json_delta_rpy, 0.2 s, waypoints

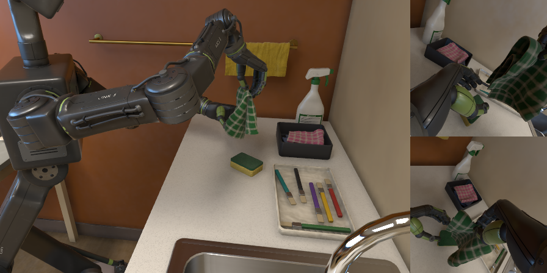R 593 -119 1182, -1 0 -100, 100 7 -1, 0, tips 16 47 122, 17 59 126, 4 52 125, -12 49 121, -27 51 109. L 590 -65 1042, 7 -94 -32, -100 -7 -1, 43, tips 14 -18 124, 21 -76 126, 4 -76 125, -12 -77 122, -27 -79 109. Base. Camera 205 -915 1483, 27 85 -46, 95 -30 0

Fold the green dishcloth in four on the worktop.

{"right": {"position": {"x": -1.0, "y": 1.8, "z": 3.2}, "thumb": {"thumb_x": 3.0, "thumb_y": 24.2, "thumb_z": -13.4}, "index": {"index_x": 3.1, "index_y": -22.0, "index_z": -8.6}, "middle": {"middle_x": 0.9, "middle_y": -7.3, "middle_z": -4.0}, "ring": {"ring_x": 0.0, "ring_y": -0.1, "ring_z": 0.0}, "little": {"little_x": -0.1, "little_y": 0.4, "little_z": 0.0}}, "left": {"position": {"x": 0.1, "y": -7.0, "z": -2.3}, "rotation": {"roll": -0.4, "pitch": 0.0, "yaw": 0.0}, "thumb": {"thumb_x": 0.1, "thumb_y": 0.4, "thumb_z": 0.0}, "index": {"index_x": 0.0, "index_y": -0.2, "index_z": 0.0}, "ring": {"ring_x": 0.0, "ring_y": -0.3, "ring_z": 0.0}, "little": {"little_x": -0.1, "little_y": 0.2, "little_z": 0.0}}, "base": {"forward": -0.1, "left": -0.1, "turn_left": 0.0}}
